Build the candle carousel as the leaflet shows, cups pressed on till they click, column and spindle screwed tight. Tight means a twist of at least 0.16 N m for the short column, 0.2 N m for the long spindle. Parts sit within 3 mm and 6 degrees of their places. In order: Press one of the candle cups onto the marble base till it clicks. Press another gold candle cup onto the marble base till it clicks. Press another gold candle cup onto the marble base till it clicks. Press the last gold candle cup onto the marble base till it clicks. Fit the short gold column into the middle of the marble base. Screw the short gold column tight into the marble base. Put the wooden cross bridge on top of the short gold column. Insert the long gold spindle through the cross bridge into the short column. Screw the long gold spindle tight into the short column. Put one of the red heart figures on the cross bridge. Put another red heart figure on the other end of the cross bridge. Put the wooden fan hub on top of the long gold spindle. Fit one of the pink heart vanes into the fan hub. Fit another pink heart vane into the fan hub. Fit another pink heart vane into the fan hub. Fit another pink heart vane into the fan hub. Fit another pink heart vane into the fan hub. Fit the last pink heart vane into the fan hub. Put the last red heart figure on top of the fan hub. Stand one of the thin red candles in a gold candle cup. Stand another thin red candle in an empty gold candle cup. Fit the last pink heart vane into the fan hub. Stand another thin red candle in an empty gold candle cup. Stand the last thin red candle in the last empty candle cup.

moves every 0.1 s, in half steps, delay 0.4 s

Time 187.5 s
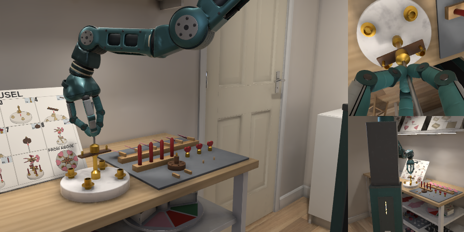C511 R445550453522597498597478491001t500493651i509505653m492504652e511485429

Rt500494501i503502500m496502500
Rt500496501
hold
hold
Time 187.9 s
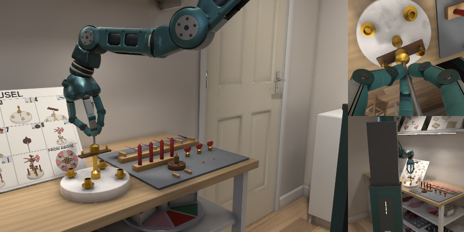C511 R446550453522597498597478491005t500490651i511506652m490506652e511485429

hold
R500500500500490500500
R500500498500468500500
R500500498500440500500
R501500496500412500500
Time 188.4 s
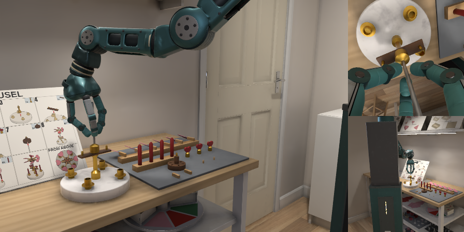C511 R446550453522597498597477491014t500485652i514508652m487508652e511485429

R503500496500392500500
R503500496500384500500
R502500498500386500500
R502498498498386500500
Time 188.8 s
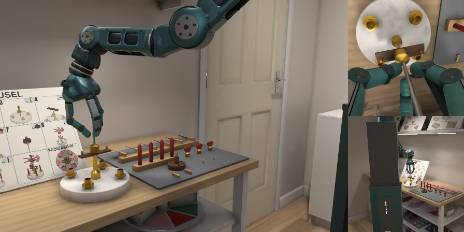C511 R446550453523597503596477513014t500485652i514508652m487508652e511485430

R504498501498384500500
R504500501498384500500
R504500501500384500500
R504500501500384500500
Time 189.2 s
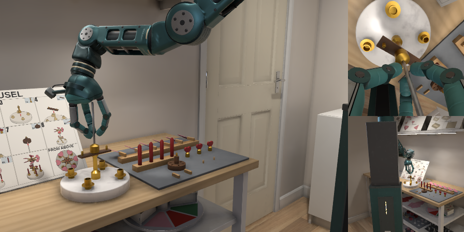C511 R446550452514597519557477578014t500485652i514508652m487508652e509482431

R504500501500386500500
R502498502500386500500
R502498502500386500500
R502500502500386498500
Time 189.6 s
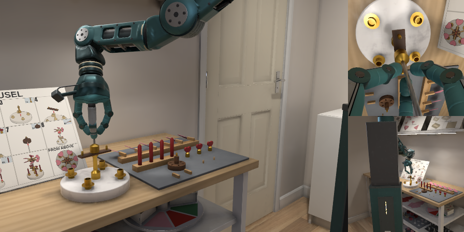C511 R447550453493597522469477592014t500485652i514508652m487508652e506478432

R502500502500384498500
R500500502500384500500
R498500502500386500500
R498500502502386500500
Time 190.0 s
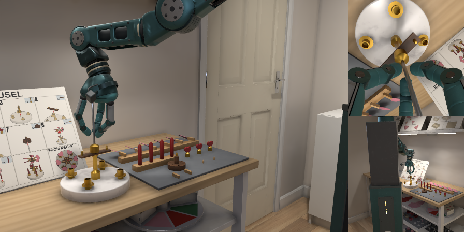C511 R447550453480597511416477549014t500485652i514508652m487508652e504475432

R497500504502384500500
R498500502500384500500
R498500500500386500500
R496500499502386500500
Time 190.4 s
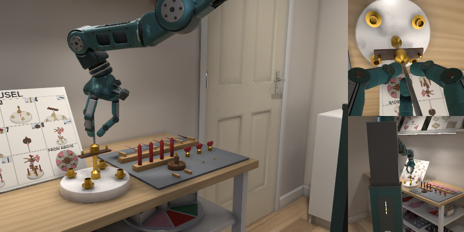C511 R447550453478597492407477470014t500485652i514508652m487508652e503476431

R498502500502396500500
R496500499502418502500
R498500500500446502500
R500500500500474500500
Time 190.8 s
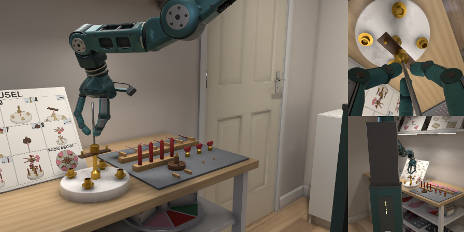C511 R446550453493597478470477408014t500485652i514508652m487508652e506480429

hold
hold
hold
Rt500504500i496498500m504498500
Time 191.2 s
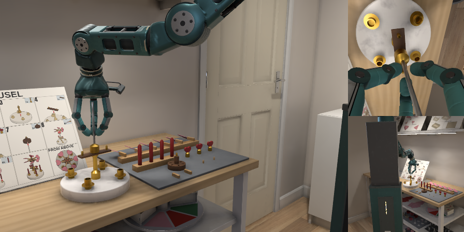C511 R446550453505597478520477405014t500485652i514508652m487508652e509483428

hold
Rt500504500i496498500m504498500
Rt500504500i496498500m504498500
Rt500504500i496498500m504498500
Rt500502500i496498500m502499500
